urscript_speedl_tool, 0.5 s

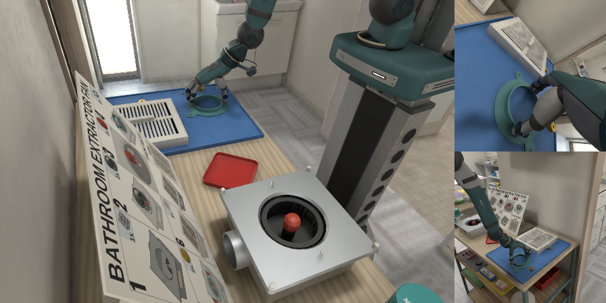R -36 469 815, -3 99 12, -98 0 -19, 88, tips 14 -4 124, 22 99 125, 4 99 125. Base. Camera 496, 3 64 77, 100 -5 0

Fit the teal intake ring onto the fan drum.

speedl(in_tool([0.049, -0.008, -0.104, -0.02, 0.00, -0.13]), a=5)
rq_move(63)
set_thumb([0.004, 0.012, 0.001])
set_index([-0.001, -0.007, 0.002])
set_middle([0.001, -0.003, 0.000])
set_base([0.000, 0.000, 0.000])
